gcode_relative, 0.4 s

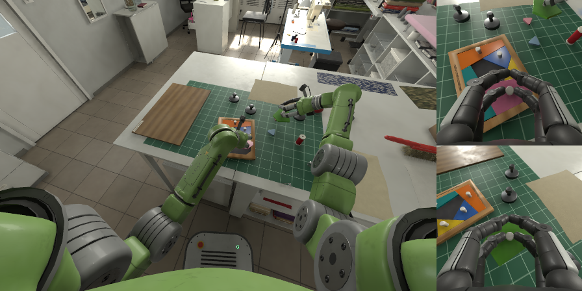R 712 -293 123, 47 57 -67, 77 -64 0, 0, tips 18 -7 146, 18 6 146, -18 14 146, -18 -13 147. L 544 -85 94, 61 -35 -71, -50 -87 0, 0, tips 18 7 146, 18 -6 146, -18 -13 146, -18 15 146. Base. Camera 105 2 652, 57 3 -82, 5 -100 0

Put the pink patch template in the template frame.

T1 G91 G1 X0.4 Y-0.1 Z-0.4
T2 G91 G1 X-1.9 Y2.4 Z-28.1 A-0.2 B0.0 C0.4 S0.0
